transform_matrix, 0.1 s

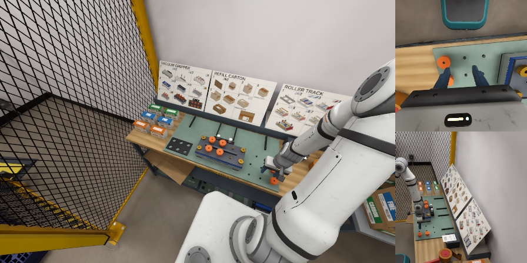R 400 -36 879, 0 1 -100, -10 100 1, 53. Base. Camera -9 184 1573, 55 28 -79, 46 -89 0
matrix: -0.995 -0.099 -0.001 0.400 -0.099 0.995 0.005 -0.036 0.001 0.006 -1.000 0.879; gripper: 0.053
base: 0.000 0.000 0.000

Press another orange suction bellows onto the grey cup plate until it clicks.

matrix: -0.995 -0.099 -0.001 0.401 -0.099 0.995 -0.002 -0.079 0.001 -0.002 -1.000 0.863
